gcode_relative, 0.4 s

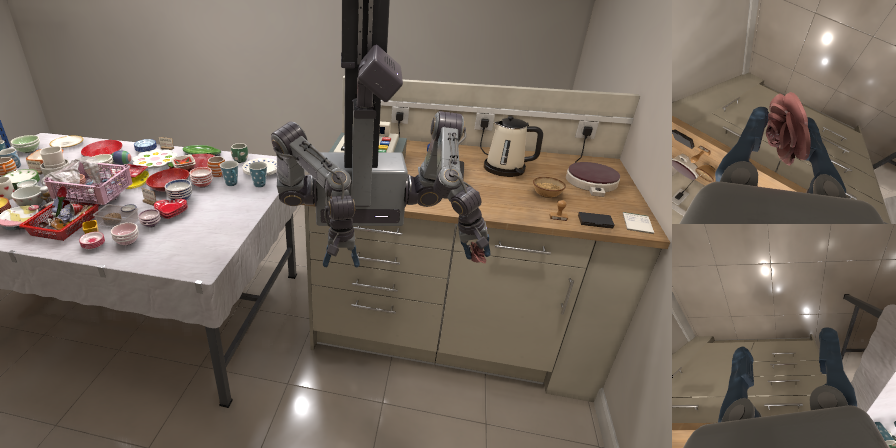R 362 -65 271, 0 0 -100, 0 -100 0, 72. L 350 319 298, -4 32 -94, -17 -93 -31, 33. Base. Camera 1475 -69 1084, -85 -1 -52, -1 100 0

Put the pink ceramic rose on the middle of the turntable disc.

T2 G91 G1 X0.0 Y0.0 Z0.0 A0.0 B0.0 C0.0 S0.0
M100 (base) 23.3 81.3 9.9
